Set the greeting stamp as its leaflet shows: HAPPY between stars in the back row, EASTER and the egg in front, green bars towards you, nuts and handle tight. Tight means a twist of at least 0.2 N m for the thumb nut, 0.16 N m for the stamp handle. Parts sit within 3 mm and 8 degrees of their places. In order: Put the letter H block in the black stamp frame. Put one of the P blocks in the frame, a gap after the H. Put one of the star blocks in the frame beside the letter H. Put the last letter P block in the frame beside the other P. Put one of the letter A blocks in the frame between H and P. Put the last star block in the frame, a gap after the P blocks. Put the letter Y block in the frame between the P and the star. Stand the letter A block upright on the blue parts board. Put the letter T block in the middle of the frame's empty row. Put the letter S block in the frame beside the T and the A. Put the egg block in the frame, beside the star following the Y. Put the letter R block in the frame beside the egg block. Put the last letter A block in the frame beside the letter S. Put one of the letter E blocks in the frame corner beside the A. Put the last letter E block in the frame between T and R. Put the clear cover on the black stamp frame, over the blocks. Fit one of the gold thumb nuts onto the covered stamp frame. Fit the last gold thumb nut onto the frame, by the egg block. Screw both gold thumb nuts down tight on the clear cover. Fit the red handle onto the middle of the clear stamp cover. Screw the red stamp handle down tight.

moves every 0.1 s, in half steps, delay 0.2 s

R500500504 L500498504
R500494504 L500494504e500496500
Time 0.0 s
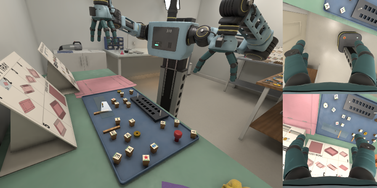C526 R457510412500600500576500435112t519434631i519566631m481566631r481434631e457484483 L574531371500600500424500565112t519566631i519434631m481434631r481566631e636508403

R500478504e504480498 L500480504e498482498
R500460504e504462498 L500460504e498466498
R500444504e504448498 L500444504e496456496
R500440504e504442498 L500440504e496446498
R500448504e502446498 L500448504e500446500
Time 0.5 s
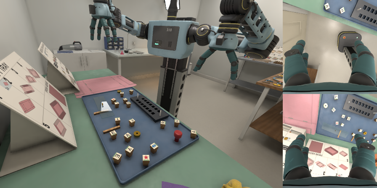C526 R457507412500600500576500435112t519434631i519566631m481566631r481434631e457481483 L574529371500600500424500565112t519566631i519434631m481434631r481566631e635505403

R500464504 L500464504e500462500
hold
R498492504
hold
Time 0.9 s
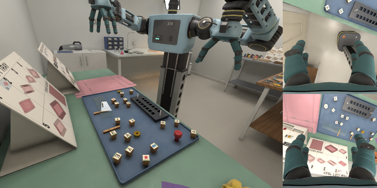C526 R457499412500600500576500435112t519434631i519566631m481566631r481434631e457473483 L574520371500600500424500565112t519566631i519434631m481434631r481566631e635497403

hold
hold
B500501499
B503507496
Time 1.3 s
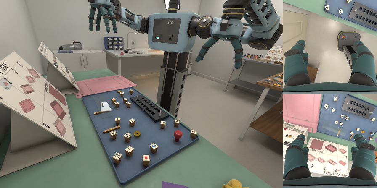C526 R457498412500600500576500435112t519434631i519566631m481566631r481434631e457472483 L574519371500600500424500565112t519566631i519434631m481434631r481566631e636496403

B506516490
L504502498 B510526483
B514535476
B518543471
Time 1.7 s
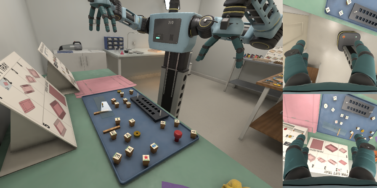C526 R457498411500600500575500434112t519434631i519566631m481566631r481434631e459472482 L573519368500600500425500566112t519566631i519434631m481434631r481566631e636496399

B521549467
B523553464
B524556462
B525557462
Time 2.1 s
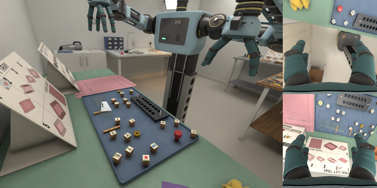C526 R458498401500600500569500427112t519434631i519566631m481566631r481434631e465472473 L570519347500600500431500573112t519566631i519434631m481434631r481566631e635496376

B524557462
B523554464
B521550467
B518544471
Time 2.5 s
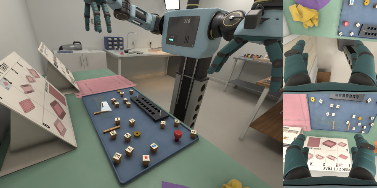C526 R458498389500600500560500420112t519434631i519566631m481566631r481434631e473472460 L563520323500600500440500580112t519566631i519434631m481434631r481566631e631496345

B515536475
B511527481
B507518488
hold
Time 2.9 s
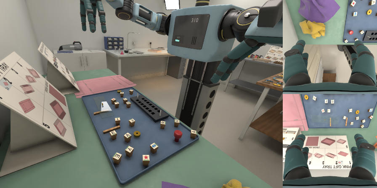C526 R457498380500600500553500415112t519434631i519566631m481566631r481434631e478472449 L556520306500600501447500585112t519566631i519434631m481434631r481566631e625496320

hold
hold
hold
hold
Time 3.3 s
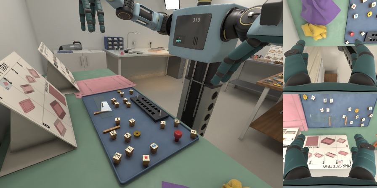C526 R457498379500600500552500415112t519434631i519566631m481566631r481434631e479472447 L555519304500600500448500585112t519566631i519434631m481434631r481566631e623496314

hold
hold
hold
hold
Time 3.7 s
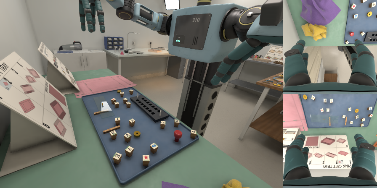C526 R457498379500600500552500415112t519434631i519566631m481566631r481434631e479472446 L555520303500600500448500585112t519566631i519434631m481434631r481566631e623496315

hold
L496502500498502502500
L488508497495504507500
L473512495491508513500e500498500
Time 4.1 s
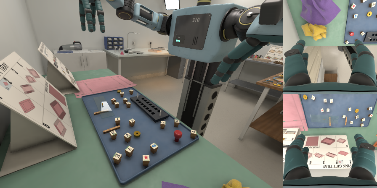C526 R457498379500600500552500415112t519434631i519566631m481566631r481434631e479472447 L555519304500600500448500585112t519566631i519434631m481434631r481566631e623496315

L459518493484514518500e506494501
L443520491479520525500e502492500
L428524488473526531500e506488501
L414524486468534538500e506488501
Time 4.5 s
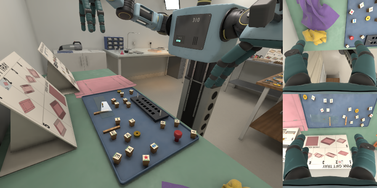C526 R457498379500600500552500415112t519434631i519566631m481566631r481434631e479472446 L550522302494600495452501588112t519566631i519434631m481434631r481566631e624496315

L404522489463544543500e510484503
L395516494455552547500e515482504
L388510509450562552500e517480506
L384502527446572557500e517478508
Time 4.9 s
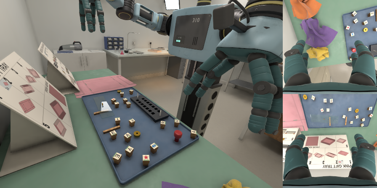C526 R457498379500600500552500415112t519434631i519566631m481566631r481434631e479472446 L536526299473595482468509594112t519566631i519434631m481434631r481566631e624494315

L385494550442582559500e519474506
L389482571433592562500
L399468586419600564500
L416458592406600561500
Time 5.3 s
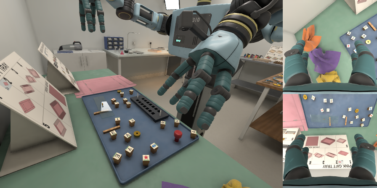C526 R457498379500600500552500415112t519434631i519566631m481566631r481434631e479472447 L517526302439575473499533594112t519566631i519434631m481434631r481566631e626492315

L439456598400596556500
L460464607397594550500
L482482627398596542500
L507508646399600534500
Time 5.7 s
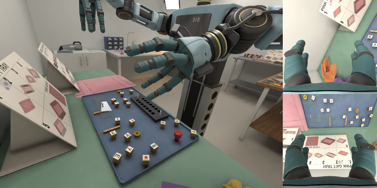C526 R457498379500600500552500415112t519434631i519566631m481566631r481434631e479472447 L503519315409540485524577559112t519566631i519434631m481434631r481566631e628489316

L531534662401606528500
L554554671400612524500
L575564675398618522500
L590570669392626523500e494526497
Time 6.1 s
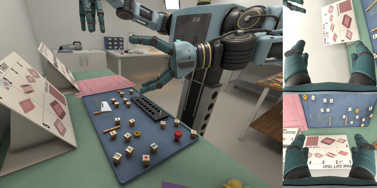C526 R457498379500600500552500415112t519434631i519566631m481566631r481434631e479472447 L503520338405523519522597495112t519566631i519434631m481434631r481566631e629489317

L600574648388632523500e485534494
L603582611384630522500e477532491
L600590565383624520500e468522486
L591594522387614513500e464520486
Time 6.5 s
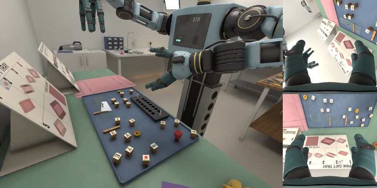C526 R457498379500600500552500415112t519434631i519566631m481566631r481434631e479472447 L516530365429535561485577438112t519566631i519434631m481434631r481566631e628492316

L577588485394600508500e464516486
L561576457402584503500e464512488
L545562440411570500500
L533546436423556497500
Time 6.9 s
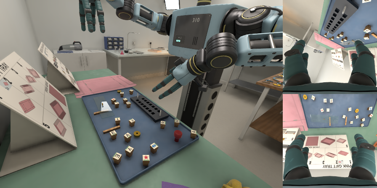C526 R457498379500600500552500415112t519434631i519566631m481566631r481434631e479472446 L531545369463569562438532428112t519566631i519434631m481434631r481566631e624495315

L523532439437542497500
L514520450451530498500
L508512465466520498500
L506504481
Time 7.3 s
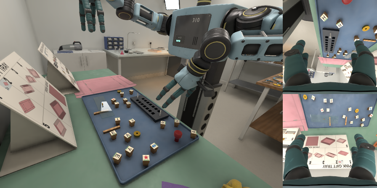C526 R457498379500600500552500415112t519434631i519566631m481566631r481434631e479472446 L536553358479590539418506443112t519566631i519434631m481434631r481566631e620496313

L503502492
hold
hold
hold
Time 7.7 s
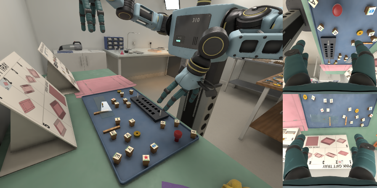C526 R457498379500600500552500415112t519434631i519566631m481566631r481434631e479472446 L537554355482594530415500448112t519566631i519434631m481434631r481566631e619496313

hold
hold
L500498504
L501496506
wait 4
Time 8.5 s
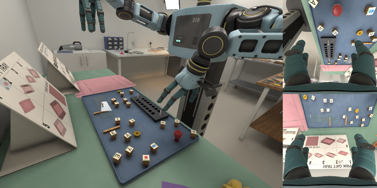C526 R457498379500600500552500415112t519434631i519566631m481566631r481434631e479472446 L537554355482594529415500448112t519566631i519434631m481434631r481566631e619496313

R498502504500498500500
R493512511496490500500
R482530520494480501500
R469550532488466501500
R463574547486450502500
R463596565482436504500e454562606
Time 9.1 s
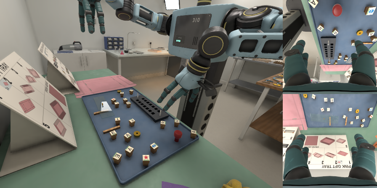C526 R456500380500600499556499417112t519434631i519566631m481566631r481434631e478473448 L537554355482594530415500448112t519566631i519434631m481434631r481566631e619496313

R473616582481424506500e457570630
R491632600479416507500e470580657
R519640615479408508500e485578667
R549642627481404508500e506574676
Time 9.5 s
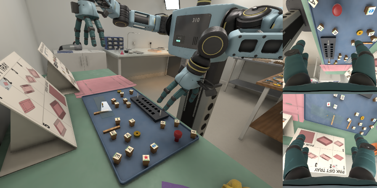C526 R450514388499600490579495438112t519434631i519566631m481566631r481434631e471482463 L537554355482594530415500448112t519566631i519434631m481434631r481566631e619496313

R580636634481402508500e529564680
R608622634483404506500e546546674
R630604628482408504500
R640584617484416500500
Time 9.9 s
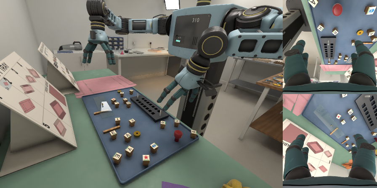C526 R454536406502598479599495486112t519434631i519566631m481566631r481434631e470495491 L537554355482594530415500448112t519566631i519434631m481434631r481566631e619496313

R638562601484426498500
R624542582486440498500 L502500500
R602526561490454497500
R569514538494470497500
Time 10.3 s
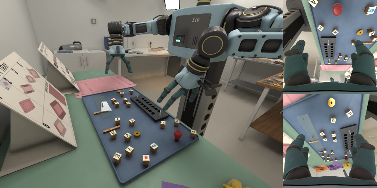C526 R475551425511596473595499533112t519434631i519566631m481566631r481434631e480498515 L537554355482594530415500448112t519566631i519434631m481434631r481566631e619496313

R539506520
hold
R506500503
hold
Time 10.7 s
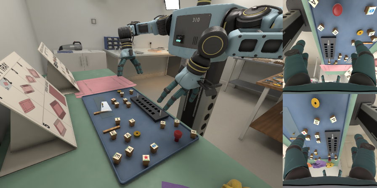C526 R488554432517594471586500551112t519434631i519566631m481566631r481434631e486496524 L537554355482594529415500448112t519566631i519434631m481434631r481566631e619496313

hold
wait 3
R502498502
hold
hold
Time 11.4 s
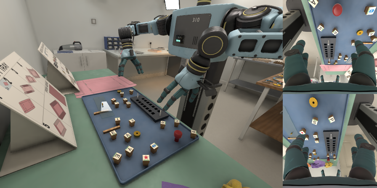C526 R489554433518594471585500552112t519434631i519566631m481566631r481434631e486496525 L537554355482594529415500448112t519566631i519434631m481434631r481566631e619496313

hold
Rt500512500i500488500m500488500r500512500 L514498498500514502500t500488500i500512500m500512500r500488500
L528500495502530502500
Rt500511500i500489500m500489500r500511500 L553502486504560502500t500489500i500511500m500511500r500489500
Rt500510499i500490499m500490499r500510499 L574506479508588501500t500489499i500510499m500510499r500490499
Rt500511500i500490500m500489500r500511500 L588520474510604501500t500489500i500511500m500511500r500489500
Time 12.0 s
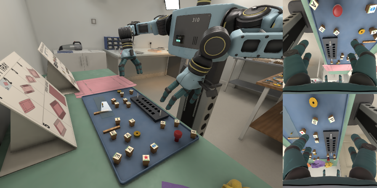C526 R489554433518594471585500552096t519445631i519556632m481556632r481444632e487496525 L539554354484594531410500456096t519555631i519444632m481444632r481556632e620496313

Rt500511500i500489500m500489500r500511500 L590536474512606501500t500489500i500511500m500511500r500489500
Rt500512500i500489500m500489500r500511500 L572556478510586499500t500488500i500512500m500512500r500488500
Rt500512500i500489500m500489500r500511500 L551570484508560499500t500488500i500511500m500511500r500489500
Rt500511500i500489500m500489500r500511500 L527578493t500488500i500511500m500511500r500489500
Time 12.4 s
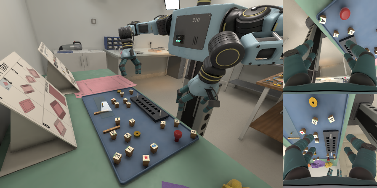C526 R489554433518594471585500552073t519457631i519545631m481545631r481455631e487496525 L553558351503592540400500508072t519543631i519455631m481455631r481545631e625493315

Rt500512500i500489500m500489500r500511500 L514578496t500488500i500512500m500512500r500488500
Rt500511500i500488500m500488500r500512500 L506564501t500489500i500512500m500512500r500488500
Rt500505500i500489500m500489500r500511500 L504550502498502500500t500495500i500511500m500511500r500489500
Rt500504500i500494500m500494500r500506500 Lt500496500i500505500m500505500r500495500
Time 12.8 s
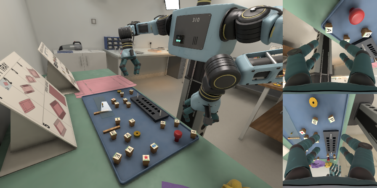C526 R489554433518594471585500552046t519471631i519533632m481533631r481467631e487496525 L557570349511590541404500527045t519529631i519468631m481468631r481532631e623496315

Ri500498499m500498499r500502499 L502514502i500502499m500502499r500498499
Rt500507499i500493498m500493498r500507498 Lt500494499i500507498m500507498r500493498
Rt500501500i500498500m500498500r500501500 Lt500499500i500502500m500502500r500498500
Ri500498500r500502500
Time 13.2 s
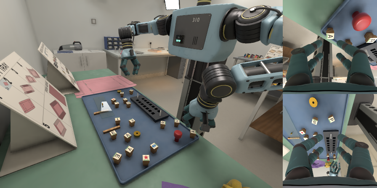C526 R489554433518594471585500552033t519476631i519525631m481525631r481475631e487496525 L558575349512591541404500528032t519523631i519475631m481475631r481525631e622499314

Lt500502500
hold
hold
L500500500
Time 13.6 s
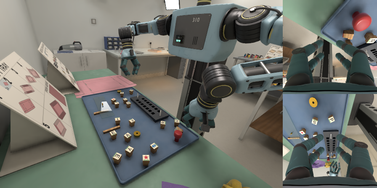C526 R489554433518594471585500552030t519477631i519523631m481523631r481477631e487496525 L558575349512591540404500528029t519522631i519477631m481477631r481523631e622499314

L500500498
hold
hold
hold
